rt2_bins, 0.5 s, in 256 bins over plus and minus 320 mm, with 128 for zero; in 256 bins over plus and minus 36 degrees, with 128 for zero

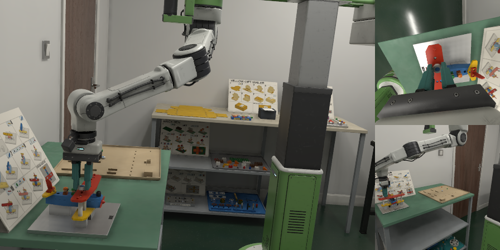R 641 487 129, 0 0 -100, 100 0 0, 21. Base. Camera 383 1546 528, -2 -98 -20, -100 0 7

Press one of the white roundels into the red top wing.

0 128 128 122 130 128 128 254 128 128 128
